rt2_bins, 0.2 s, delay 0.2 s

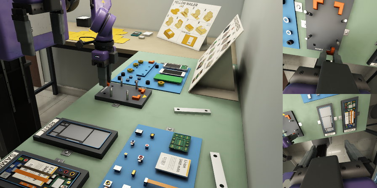R 381 -272 259, 0 0 -100, 0 -100 0, 94. L 393 -10 59, 0 0 -100, 1 -100 0, 24. Base. Camera 767 -700 411, -28 84 -46, 94 34 4

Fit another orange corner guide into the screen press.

0 128 128 128 128 128 128 0 128 128 118 128 128 128 255 128 128 128
